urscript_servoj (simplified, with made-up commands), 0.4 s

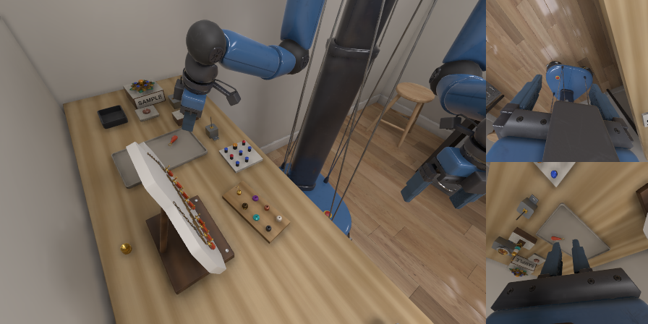R joints 38 -3 119 -18 -107 38, 312 -480 133, -9 -31 -95, 99 11 -13, 23. L joints -18 7 106 0 -114 18, 451 96 121, 0 0 -100, 0 -100 0, 94. Torso joints 802. Base. Camera 773 -291 509, -67 -6 -74, -13 99 4
right: servoj([0.6615, -0.0568, 2.0712, -0.3194, -1.8757, 0.6653])
right: rq_move(193)
left: servoj([-0.3111, 0.1307, 1.8546, 0.0004, -1.9854, 0.3112])
left: rq_move(0)
set_torso([0.802])
set_base([0.000, 0.000, 0.0000])

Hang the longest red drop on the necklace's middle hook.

right: servoj([0.8824, -0.0045, 1.9947, -0.1809, -1.9056, 1.2146])
set_base([0.000, 0.000, 0.0001])
